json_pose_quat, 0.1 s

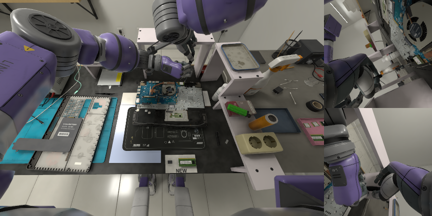R 558 -119 205, 0 -58 -81, 100 -3 1, 22, tips 15 28 124, 23 65 126, 6 66 125, -10 40 66. L 560 -131 142, 48 -87 -15, 87 49 -5, 0, tips 16 -39 106, 18 -56 109, 7 -45 62, -10 -43 56. Base. Head 0 63. Camera 164 0 500, 46 0 -89, 0 -100 0
{"right": {"position": [0.558, -0.119, 0.205], "rotation": [0.218, 0.684, 0.662, -0.215], "gripper": 0.022, "thumb": [0.015, 0.028, 0.124], "index": [0.023, 0.065, 0.126], "middle": [0.006, 0.066, 0.125], "ring": [-0.010, 0.040, 0.066]}, "left": {"position": [0.560, -0.131, 0.142], "rotation": [0.555, 0.368, 0.661, -0.345], "gripper": 0.000, "thumb": [0.016, -0.039, 0.106], "index": [0.018, -0.056, 0.109], "middle": [0.007, -0.045, 0.062], "ring": [-0.010, -0.043, 0.056]}, "base": [0.000, 0.000, 0.000], "head": [-0.001, 1.099]}

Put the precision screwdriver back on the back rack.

{"right": {"position": [0.556, -0.121, 0.203], "rotation": [0.252, 0.547, 0.779, -0.173], "gripper": 0.023, "thumb": [0.014, 0.028, 0.124], "index": [0.023, 0.065, 0.125], "ring": [-0.010, 0.041, 0.066]}, "left": {"position": [0.561, -0.131, 0.139], "rotation": [0.555, 0.370, 0.661, -0.344], "thumb": [0.022, -0.064, 0.086], "index": [0.026, -0.027, 0.084]}, "head": [-0.002, 1.097]}
